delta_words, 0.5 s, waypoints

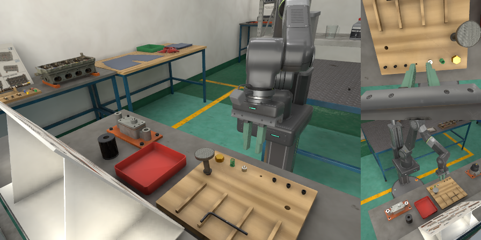R 159 347 494, -7 99 -14, -74 4 67, 22. Base. Camera 465, -3 46 89, 100 7 0

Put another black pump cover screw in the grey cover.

R right 57 down 37 near 26 tipaway 9 ccw 23 tipright 3 B500500500
